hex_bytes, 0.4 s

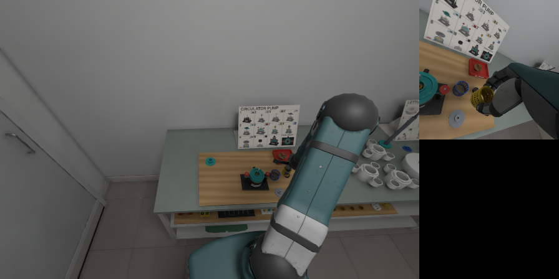R 402 765 507, 1 100 0, 52 0 85, 34, tips 15 20 124, 24 69 126, 6 68 125. Camera 1739, 0 73 68, 100 0 0

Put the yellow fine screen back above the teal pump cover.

C686EB7E38018065ADCDB800800800800800800800800800
